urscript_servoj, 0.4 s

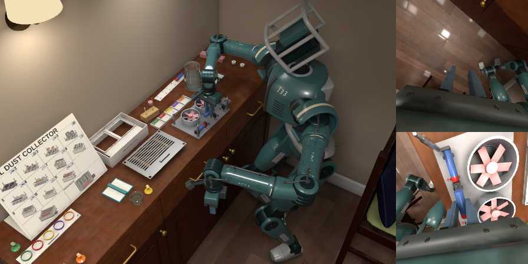R joints 74 58 -77 128 -96 95 -148, 352 -208 66, 0 0 -100, 60 -80 0, 17. L joints 86 62 -81 93 88 -95 5, 481 355 107, 0 0 -100, -45 -89 0, 29. Torso joints 375. Base. Camera 705 1220 1359, -14 -70 -70, -97 23 -4
servoj([1.3002, 1.0091, -1.3405, 2.2325, -1.6803, 1.6555, -2.5832]) # right
rq_move(216) # right
servoj([1.5013, 1.0758, -1.4146, 1.6232, 1.5436, -1.6646, 0.0794]) # left
rq_move(188) # left
set_torso([0.375])
set_base([0.000, 0.000, 0.0000])

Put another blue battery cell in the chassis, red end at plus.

servoj([1.2776, 0.9979, -1.3604, 2.2362, -1.7190, 1.6385, -2.6038]) # right
rq_move(255) # right
servoj([1.5024, 1.0758, -1.4139, 1.6231, 1.5444, -1.6655, 0.0795]) # left
set_base([0.000, 0.000, -0.0004])
